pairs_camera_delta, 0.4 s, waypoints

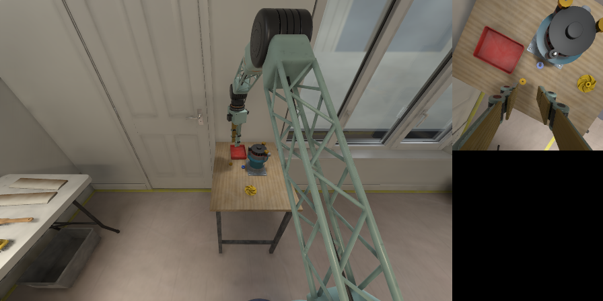R 66 -65 1054, 0 79 62, 36 58 -73, 44. Base. Camera 830, 0 -79 -61

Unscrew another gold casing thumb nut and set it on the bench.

position x=+81 y=+2 z=-35 rotation rx=-0.4 ry=+29.0 rz=+22.5 | base forward=+0 left=+0 turn_left=+0.0
